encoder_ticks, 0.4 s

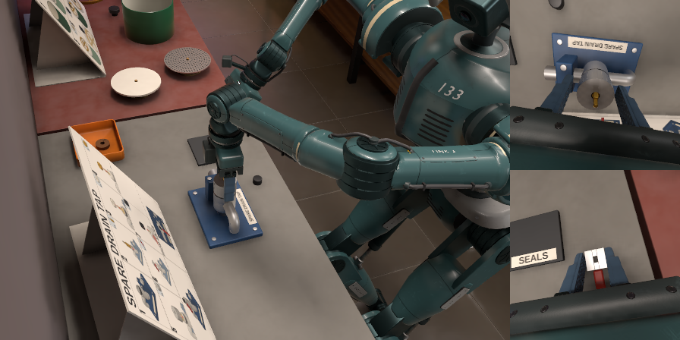R joints 38 93 -68 126 -146 37 62, 415 -390 798, 64 1 -76, 2 -100 0, 30. L joints 96 -5 -101 61 -79 83 -122, 501 -75 877, -1 0 -100, 11 99 0, 64. Torso joints 312. Base. Camera 776 727 1715, -28 -67 -68, -94 34 6
2483,3111,1271,3483,391,2465,2755,30,3143,1995,900,2742,1152,2998,662,64,312,0,0,2048

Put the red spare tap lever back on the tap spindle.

2486,3116,1277,3490,402,2472,2748,0,3149,1996,903,2744,1155,3003,662,64,312,0,0,2048
